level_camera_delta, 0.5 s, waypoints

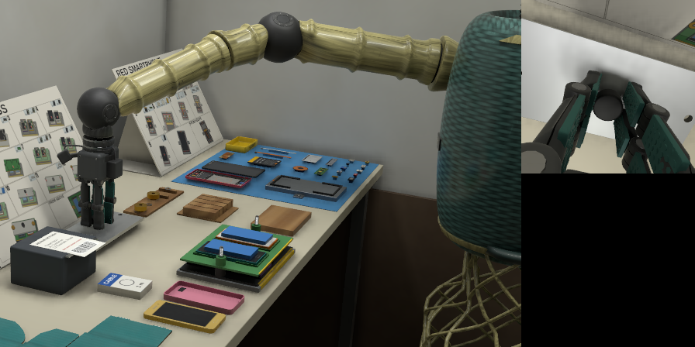R -299 647 1708, 0 100 0, 35 0 94, 26. Base. Camera 1494, 2 30 95, 100 -7 0

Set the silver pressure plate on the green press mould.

R518475494500499500474 B500500500
